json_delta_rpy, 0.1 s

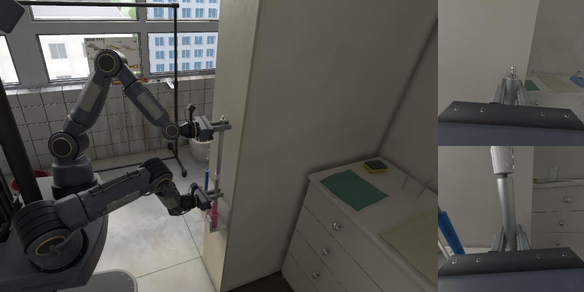R 648 151 809, 95 29 -9, 29 -96 1, 19. L 650 148 1168, 100 10 1, 10 -100 1, 19. Base. Camera 344 -795 1715, 24 80 -55, 97 -24 7

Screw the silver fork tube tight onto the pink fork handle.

{"right": {"position": {"x": -0.9, "y": 1.7, "z": -1.0}, "rotation": {"roll": 0.3, "pitch": -0.3, "yaw": 5.5}, "grip": 0.10}, "left": {"position": {"x": -0.5, "y": -2.4, "z": -0.8}, "rotation": {"roll": -0.1, "pitch": -0.1, "yaw": -6.7}, "grip": 0.08}}
